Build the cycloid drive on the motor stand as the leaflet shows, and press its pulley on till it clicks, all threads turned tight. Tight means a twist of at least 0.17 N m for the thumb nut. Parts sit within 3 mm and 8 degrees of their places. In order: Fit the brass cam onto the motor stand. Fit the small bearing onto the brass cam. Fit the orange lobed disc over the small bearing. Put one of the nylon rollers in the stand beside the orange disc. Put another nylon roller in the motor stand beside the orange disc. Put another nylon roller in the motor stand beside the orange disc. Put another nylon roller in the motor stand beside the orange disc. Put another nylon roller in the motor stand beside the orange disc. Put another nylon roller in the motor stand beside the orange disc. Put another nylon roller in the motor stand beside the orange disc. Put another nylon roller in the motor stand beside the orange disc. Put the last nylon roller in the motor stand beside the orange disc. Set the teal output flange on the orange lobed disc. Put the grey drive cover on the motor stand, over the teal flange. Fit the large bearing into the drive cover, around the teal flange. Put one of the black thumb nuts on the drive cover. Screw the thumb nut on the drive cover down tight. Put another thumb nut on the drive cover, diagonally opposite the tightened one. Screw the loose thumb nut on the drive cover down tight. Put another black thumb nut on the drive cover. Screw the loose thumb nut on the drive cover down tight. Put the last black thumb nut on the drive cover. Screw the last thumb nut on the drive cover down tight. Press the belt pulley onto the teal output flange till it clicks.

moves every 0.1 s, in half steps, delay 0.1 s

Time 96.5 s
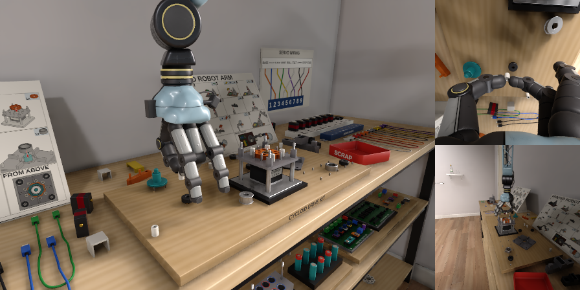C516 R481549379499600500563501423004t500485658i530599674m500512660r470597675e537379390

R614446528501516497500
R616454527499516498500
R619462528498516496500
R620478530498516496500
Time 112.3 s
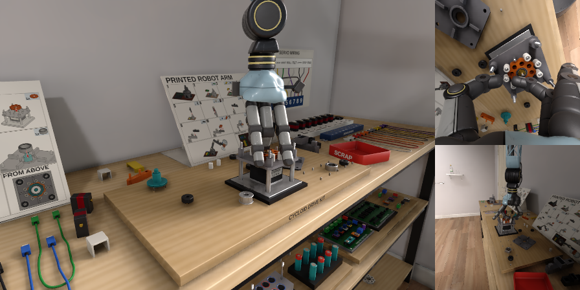C516 R522545404500600500513500401016t500479658i530611668m500518661r470615665e547363401

Ri500505496
Ri500506495
Ri500513489
Rr500501499
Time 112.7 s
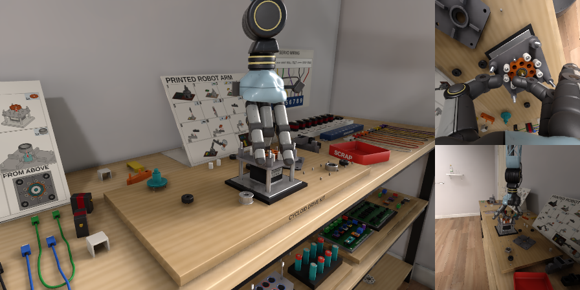C516 R522545404500600500513500401016t500479658i530614666m500519661r470623658e547363401

Ri500509492
R500494500t500499500m500501500
R500486500m500501499
R499472503500502500500
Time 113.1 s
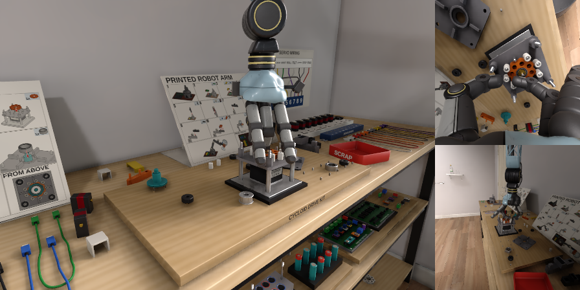C516 R522544404500600500513500401016t500479658i530623658m500519661r470624657e548363401

R496462505500508500500
R489466508500522500500
R478480514500538500500
R468496521499554498500
